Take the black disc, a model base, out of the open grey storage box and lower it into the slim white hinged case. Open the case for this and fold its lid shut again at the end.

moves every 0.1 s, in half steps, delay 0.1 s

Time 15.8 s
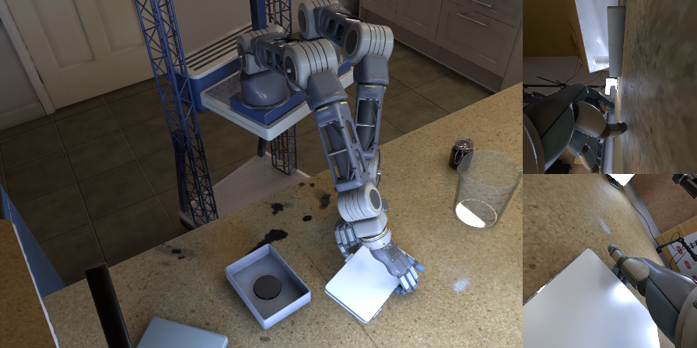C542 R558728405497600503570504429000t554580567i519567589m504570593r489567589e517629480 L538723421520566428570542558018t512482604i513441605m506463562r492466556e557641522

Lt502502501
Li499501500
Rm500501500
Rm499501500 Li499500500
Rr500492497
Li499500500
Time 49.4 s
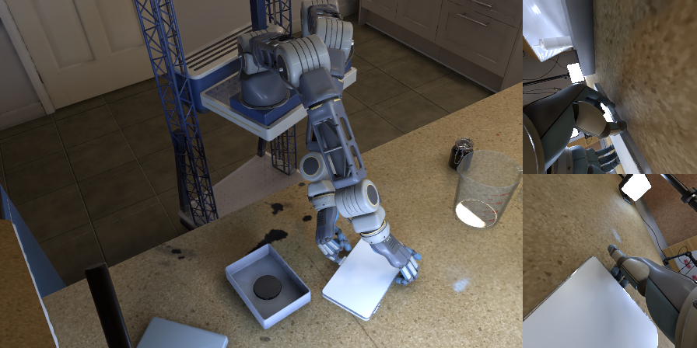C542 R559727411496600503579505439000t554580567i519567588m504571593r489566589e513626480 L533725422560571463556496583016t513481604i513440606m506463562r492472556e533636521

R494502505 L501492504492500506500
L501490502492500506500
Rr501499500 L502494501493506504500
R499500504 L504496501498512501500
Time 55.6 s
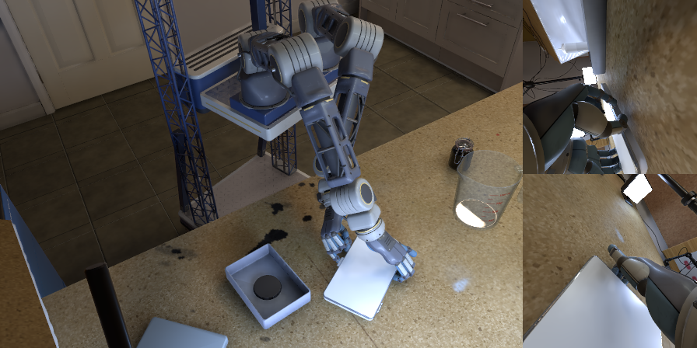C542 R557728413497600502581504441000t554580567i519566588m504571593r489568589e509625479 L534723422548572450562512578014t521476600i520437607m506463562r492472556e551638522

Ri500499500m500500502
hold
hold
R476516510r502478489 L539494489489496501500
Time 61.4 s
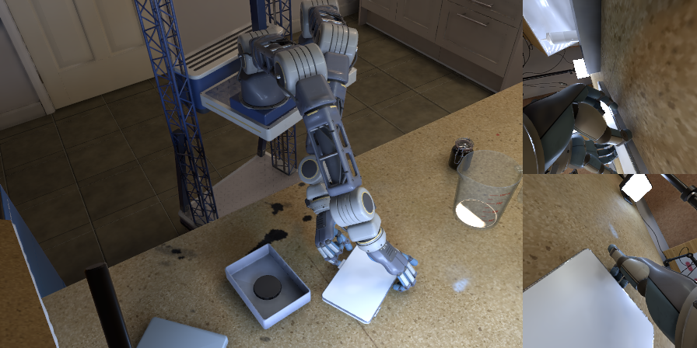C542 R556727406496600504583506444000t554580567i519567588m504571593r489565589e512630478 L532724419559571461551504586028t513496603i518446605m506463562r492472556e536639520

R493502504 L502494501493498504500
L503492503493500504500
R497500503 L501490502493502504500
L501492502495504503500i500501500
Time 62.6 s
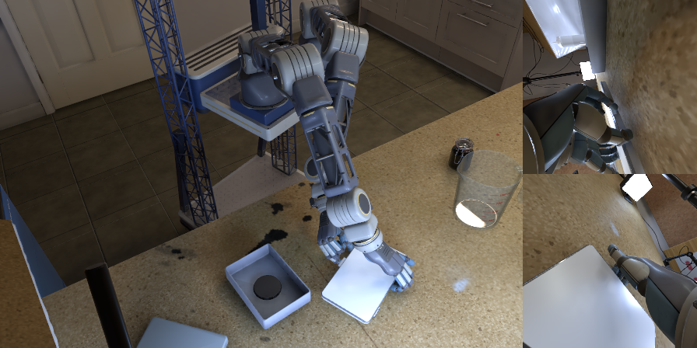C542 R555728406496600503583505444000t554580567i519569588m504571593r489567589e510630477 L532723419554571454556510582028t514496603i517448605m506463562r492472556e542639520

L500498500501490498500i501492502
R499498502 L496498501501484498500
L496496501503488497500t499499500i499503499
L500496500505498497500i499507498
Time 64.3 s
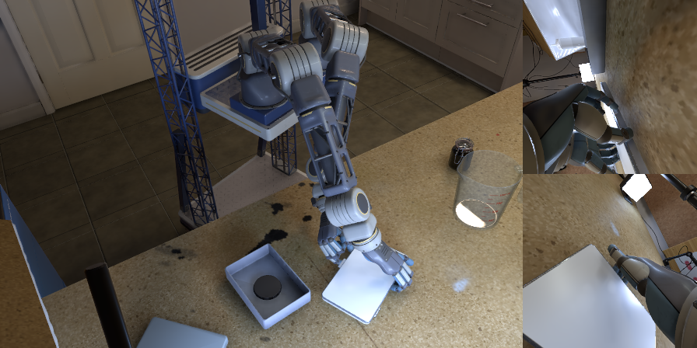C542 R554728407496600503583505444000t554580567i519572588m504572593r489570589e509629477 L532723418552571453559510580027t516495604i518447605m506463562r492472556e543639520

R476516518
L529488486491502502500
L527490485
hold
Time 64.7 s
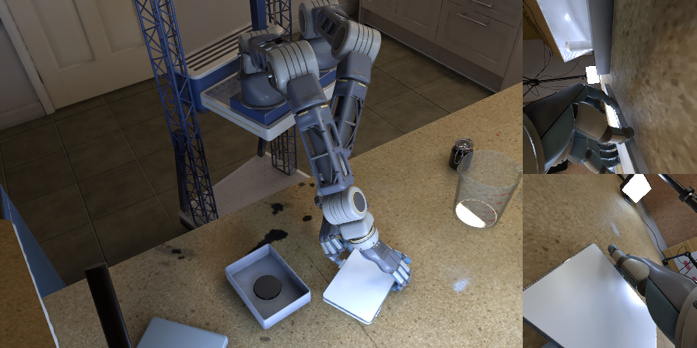C542 R553728408497600502583504444000t554580567i519577588m504577593r489576589e507628477 L533722418547571448561516578027t518495603i520446605m506463562r492472556e549640521

hold
L528494483498498493500
L529496481503496489500
L529494481502490492500
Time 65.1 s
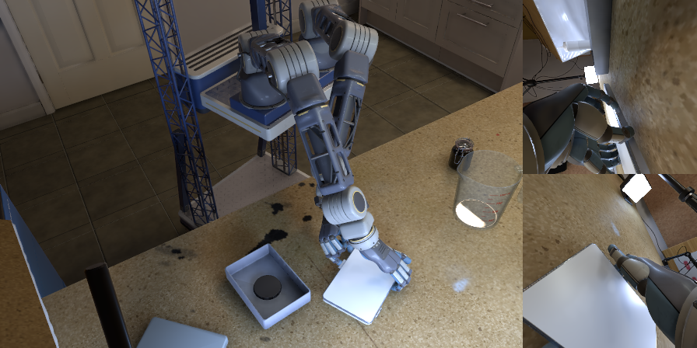C542 R553728408497600502583504444000t554580567i519577588m504577593r489576590e507628477 L533722418549572450561513578027t519494603i520446605m506463562r492472556e547639521

L530492484497484497500
L530492484489486501500
L531490486482490505500
L533490489479492506500
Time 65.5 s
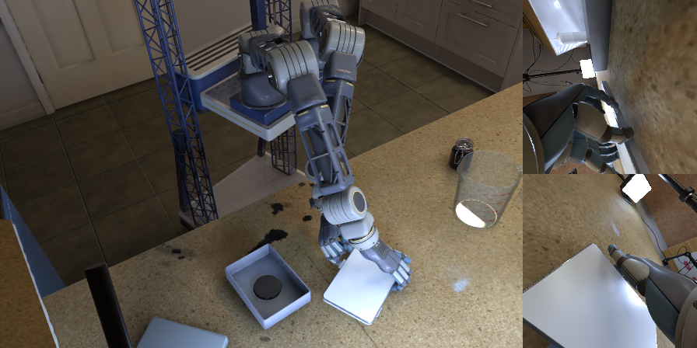C542 R553728408497600502583504444000t554580567i519577588m504577593r489576590e507628477 L533723417553572455554512583027t517495603i520447605m506463562r492472556e540639520

L533490487482496505500
Rr500489499 L533492487486498504500
R479518515
hold
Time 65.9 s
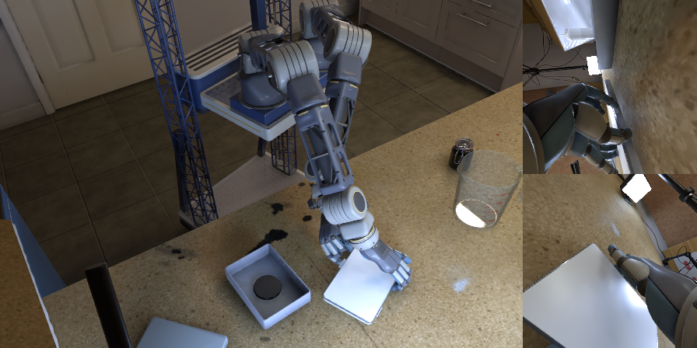C542 R553728408497600502583504444000t554580567i519577588m504577593r488577590e507628477 L533722418552571452551520584027t514494603i520447605m506463562r492472556e543640520

hold
R476520516 L537494482490498499500
R473522519 L539494480487496500500
R470524522 L544492480487496502500
R470524524 L546492478487496502500
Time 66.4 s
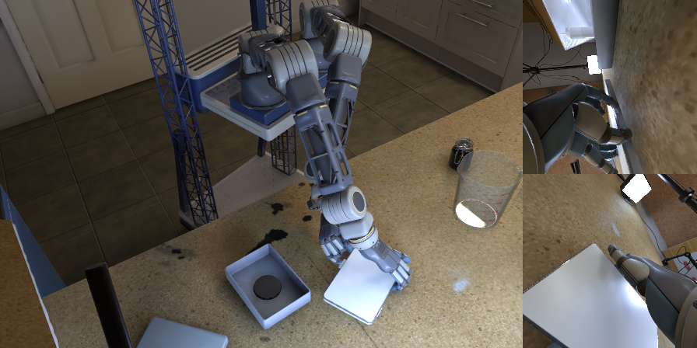C542 R553728408497600502583504444000t554580567i519579588m503579593r488578589e507628477 L533722417552571452550521584027t514494603i520447605m506463562r492472556e543640520

hold
L546490480488498498500
L546490480
hold
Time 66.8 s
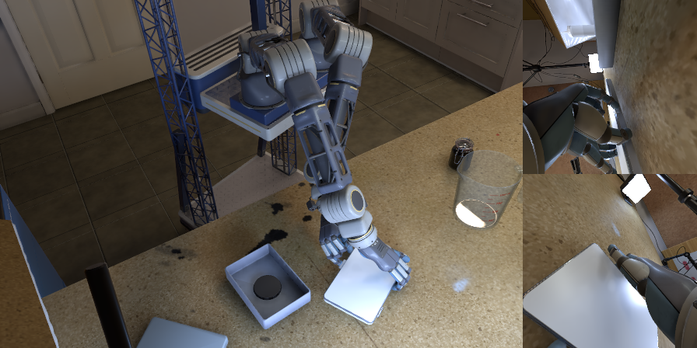C542 R552728409497600501583503444000t554580567i519581588m503581593r488581589e506627477 L533722417552571452549522584027t514494603i521447605m506463562r492472556e544641520

hold
R499498502500500500500 L499498502500500500500
hold
hold
hold
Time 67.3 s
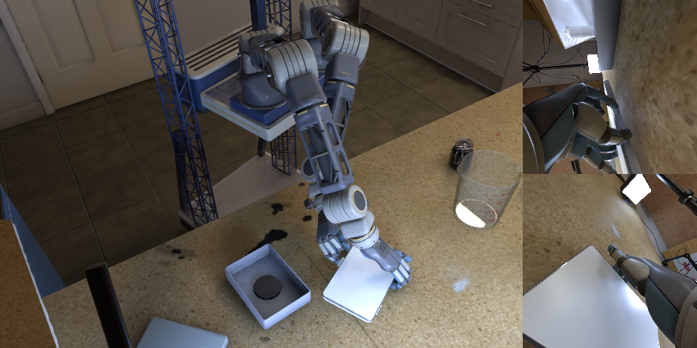C542 R553727408497600501583503445000t554580567i519572589m504573593r488572589e507628477 L531722418552571453548520585026t514494603i518448605m506463562r492472556e542640520

hold
hold
Le519512499
Le529516500
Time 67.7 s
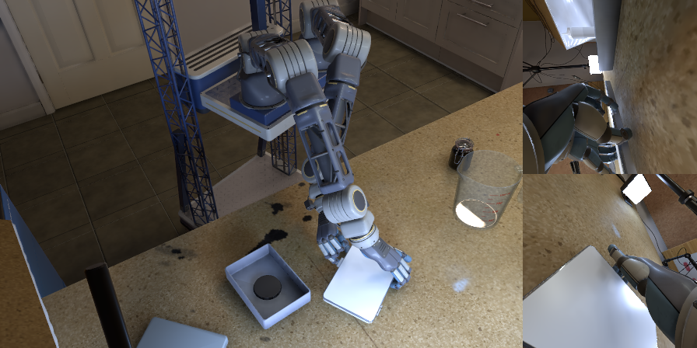C542 R553727409497600502583504445000t554580567i519571588m504572593r488572589e507628477 L531722418551571452549522584026t514494603i518447605m506463562r492472556e543640520

Le535518502
Le537524501
R493498502 Le535524502
R502496501504504507500 L504498499504492493500e501514498
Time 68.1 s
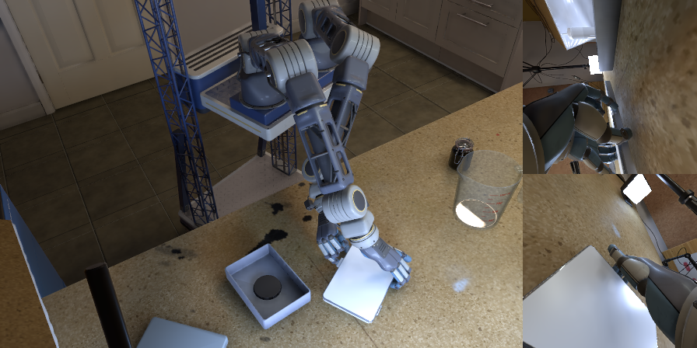C542 R553727409497600502583504445000t554580567i519571588m504572593r488572589e507628477 L531722418551571452549522584026t514494603i518447605m506463562r492472556e549643520

R516492496512504516500 L496500501510484486500
R518488495515504521500 L495500503514486488500
R514486496514502523500 L497500503516494490500
R506490500510502516500 L501500502510498495500
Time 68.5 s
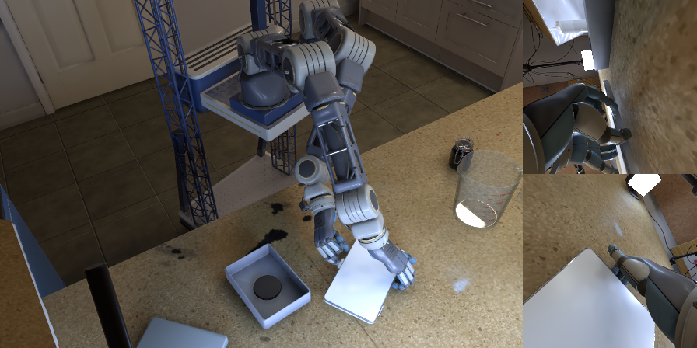C542 R555727408487599510581516444000t554580567i519568588m504571593r489567589e518630480 L531723418559570461544513589026t513494603i518447605m506463562r492472556e545644519

R498498506506500508500 L503500503505502497500
R494500505 L505500504500512500500
R497502503499500502500 L507498504498522501500e522486504
R497502503 L507500504498518501500e522492504
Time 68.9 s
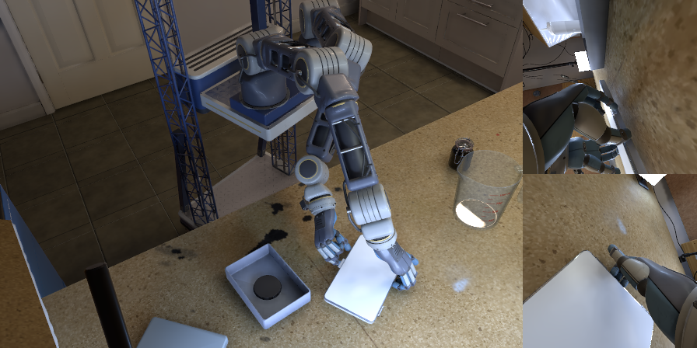C542 R556726408479597515580525445000t554580567i519568588m504571593r489566589e523633481 L532723418560571462547508588026t513494603i518447605m506463562r492472556e544644519

R496502505 L506498502498510499500
L504498499
R496502505 L502496499500502500500
L502496499t497499500
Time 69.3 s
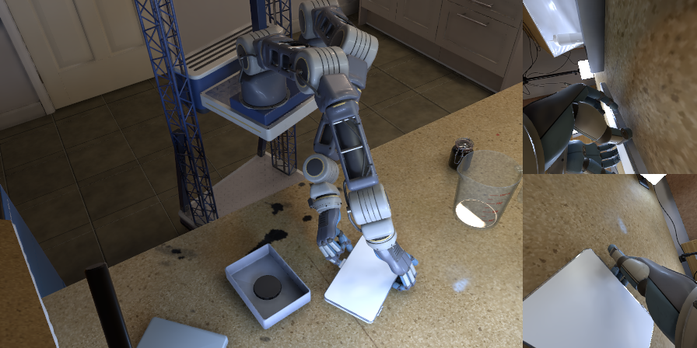C542 R556726408479597514579526445000t554580567i519568588m504571593r488568589e523633481 L532723418556570456555508583027t515495604i518447605m506463562r492472556e547642520

hold
Lt496499500
R491502508502500501500 L507494498496496501500
R486504511504500501500 L512494493493492504500
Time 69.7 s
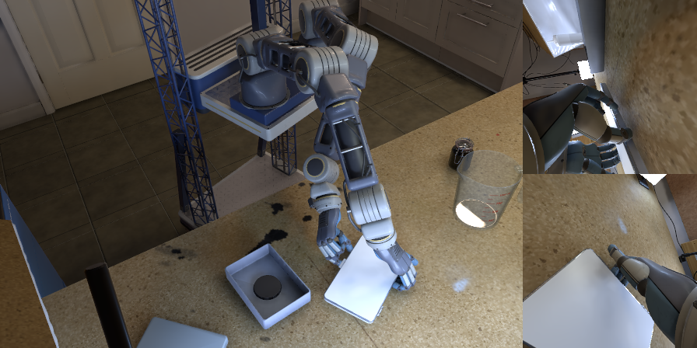C542 R556726408479597514579526445000t554580567i519568588m504571593r488568589e523633481 L532723418556571456555508583027t515495604i518447605m506463562r492472556e547642520

R481508515504502501500 L519494491490494505500
R475512520503502503500 L526490489486496506500
R470516522505502504500 L533488487483498507500
R465520525507502504500 L540488485481500507500
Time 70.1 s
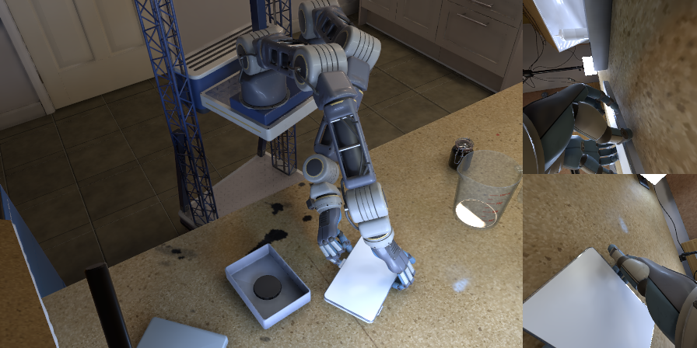C542 R554726410479597515579526445000t554580567i519574588m504576593r488575589e523631481 L532723418554571454551516585027t514495604i519448605m506463562r492472556e549643520

R465524525 L543488484484500504500
hold
hold
hold
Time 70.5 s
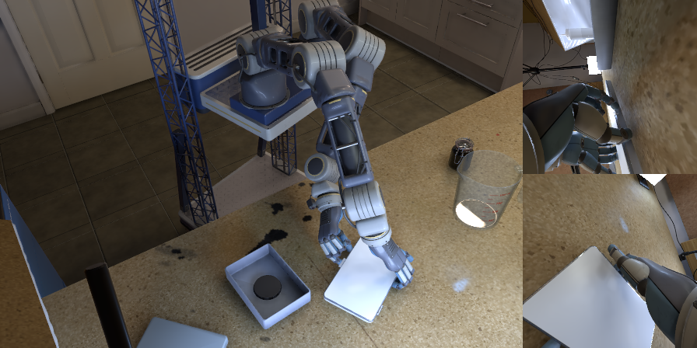C542 R553725410479597515579525445000t554580567i519578588m504579593r488578588e522630481 L532723418551571452550520584026t514495604i520448605m506463562r492472556e552644520

L539490480487498502500
R471526521 L537490480484496504500
R471526521508502507500 L537492480484496506500
R471528521 L537492480484496506500
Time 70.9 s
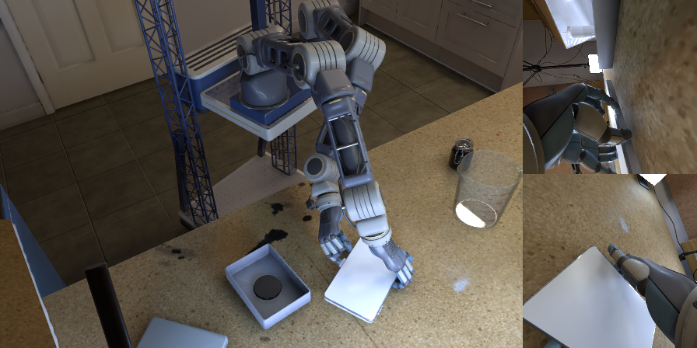C542 R553725410479597515579525445000t554580567i519578588m504579593r488579588e522630481 L532723418551571452548523585026t513495604i520448605m506463562r492472556e552644520

L537490480
R470528522
hold
hold
R468528524 L540490479485500502500
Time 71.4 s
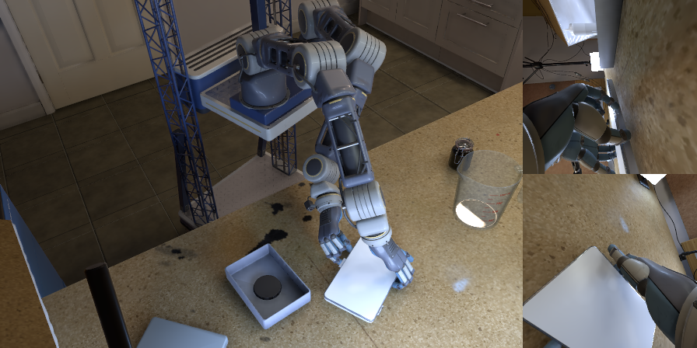C542 R553725410479597515579526444000t554580567i519578588m504579593r488579588e522630482 L532723418551571452546525585026t511495604i520449605m506463562r492472556e552645520

R465530525 L542490477482498503500
R465532527510502507500 L544490478482496505500
R462534528 L547490476482496505500
R463532526 L543498482486498504500
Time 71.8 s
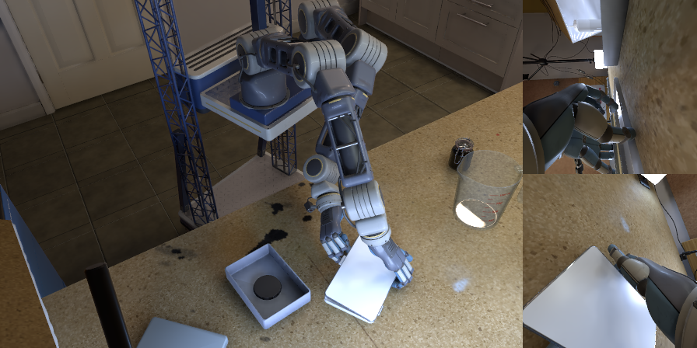C542 R553726411479597515579526445000t554580567i519578588m503581592r488580588e522630482 L533721417550570450543530585029t521498604i519448604m506463562r492472556e553646520

R462534524510502507500 L544502486489496501500
R463534525 L544504486490496499500
hold
R463534525
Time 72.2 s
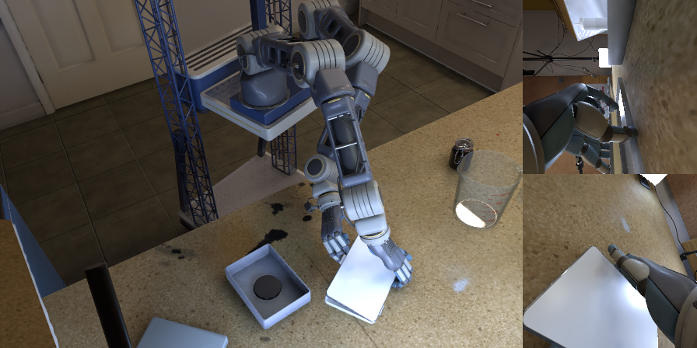C542 R553726411479597515579526445000t554580567i519579588m503581592r488581588e522629482 L533720417549570448542534584030t522498604i519447605m506463562r492472556e555647521

hold
R466532521 L540506485
R480524513507502506500 L531504488495494494500
R494514500505500504500 L517500493498488493500
R505504491501500502500 L506496495500486494500
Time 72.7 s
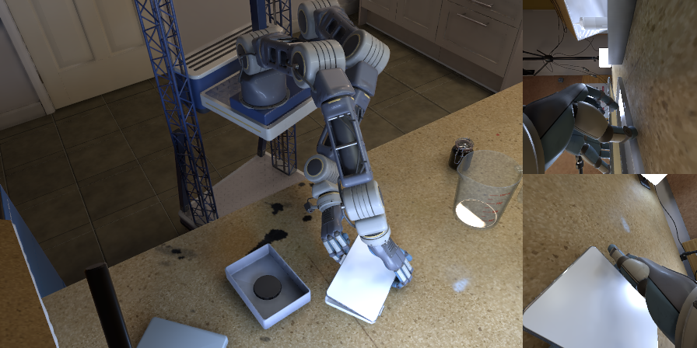C542 R553726411479597515579526445000t554580567i519577588m504580592r488579588e522630481 L533721417550570448541534585030t521497604i519447605m506463562r492472556e554647520

R510496488499502502500 L498494501502488494500
R507494492500502500500 L498492501501488490500t495498500e476504495
R502494499499502498500 L498492499502486486500t499500500e473510494
L496496499503484484500t499499500
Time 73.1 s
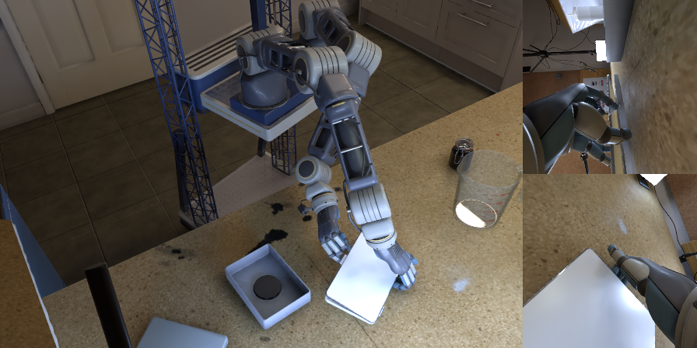C542 R556725408479597515580526445000t554580567i519568588m504571593r489568589e523633481 L533720417558568454534530589027t512494604i518447605m506463562r492472556e549647519

R499498502499500498500 L498496499503484484500
R498498501497500497500 L501494498506484479500
R498498501493500494500 L504490495507486475500t499500500
R498498501493500489500 L506486493507494475500
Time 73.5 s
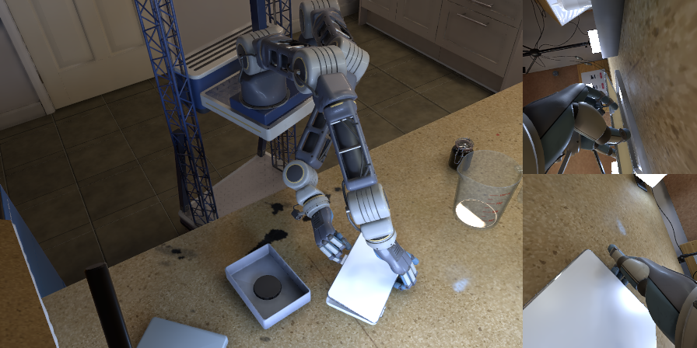C542 R556726408481597514580524445000t554580567i519568588m504571593r489569589e522632481 L533719417571560464527523593026t511494604i518447605m506463562r492472556e540650518

R498498501493502489500 L508484494507502475500
L502488499505502485500
R499498502499500498500
R501498502
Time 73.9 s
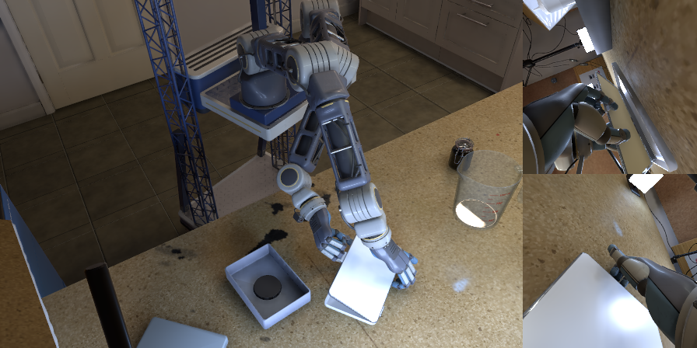C542 R556726408487599510581517443000t554580567i519568588m504571593r489566589e518630480 L534716415581550468529514595026t511494604i517447605m506463562r492472556e535652518

L499498502
hold
hold
R509482492493502494500 L501494502500502500500
R516462482491504489500 L501492502499502498500
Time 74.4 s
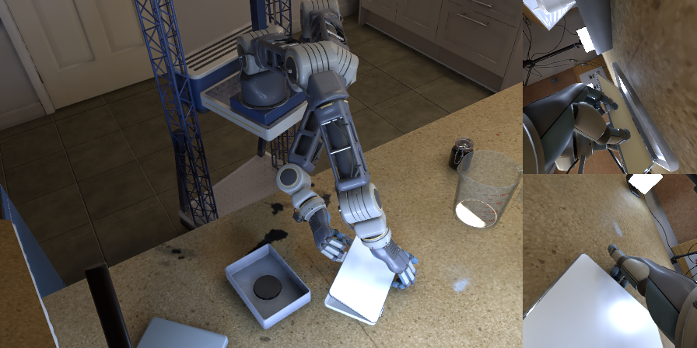C542 R556726408487599509581516444000t554580567i519568588m504571593r489566589e518630480 L534716415581550468529514595026t511494604i517447605m506463562r492472556e535652518

R508434479491504487500 L502490501497502497500
R497414482495504490500 L502488501
R490404484495504494500e494456519 L504484499496502499500
R484406483495504494500e494460519 L504484499496504499500
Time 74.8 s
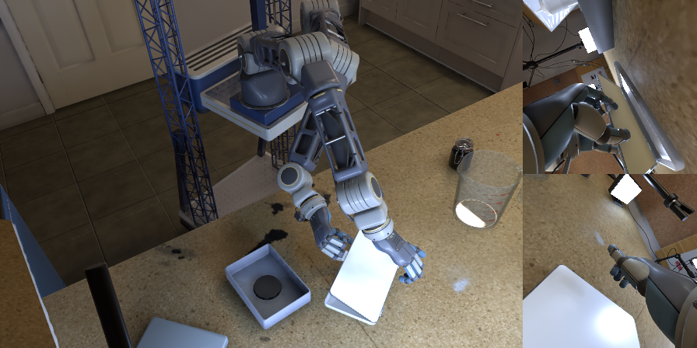C542 R558713404495600504580506441000t554580567i519568588m504571593r489566589e514624481 L535714415581548467530515594026t511494604i517447605m506463562r492472556e536650518

R469418472494506492500 L506482500496504499500
R448436457492508491500 L508480500496502501500
R434460449491508489500 L509480498496504501500
R427474443491508489500 L511480497496504501500
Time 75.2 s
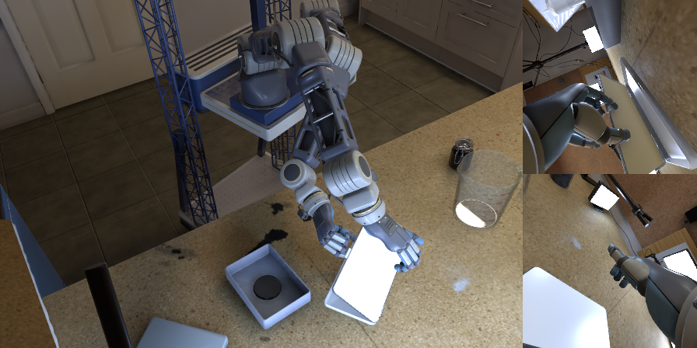C542 R551696396501600499578499437000t554580567i519568588m504571593r489566589e510617483 L536711414580547463532517593026t511494604i517447605m506463562r492472556e538648518

R424480442491508489500 L514478496496504501500
R424482446491506489500 L516476494496506501500
R417486456492504491500 L520476496496506501500
R411492471495502496500 L522476496498504501500
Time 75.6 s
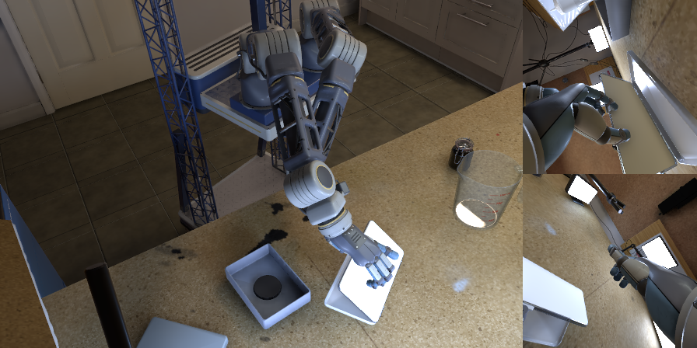C542 R535691383509599492573488433000t554580567i519568588m504571593r489566589e498621478 L539706413579546459536521591026t511494604i517447605m506463562r492472556e541644519

R408496493498498499500 L524478497498504501500
R408502514503494503500 L523478499
R407504524505492506500 L525482499500502500500
R406506528504492507500 L524484497
